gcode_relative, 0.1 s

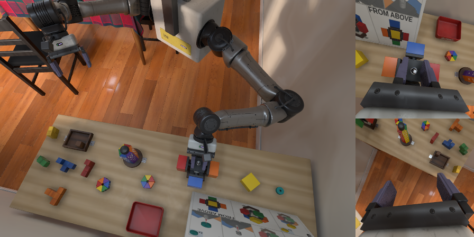R 560 -60 348, 26 46 -85, 90 -43 4, 94. L 505 480 168, 60 33 -73, 49 -87 0, 30. Base. Camera 647 544 864, -30 -32 -90, -65 75 -5

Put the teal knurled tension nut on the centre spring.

T2 G91 G1 X-1.4 Y2.8 Z11.5 A-0.2 B0.3 C0.7 S30.0
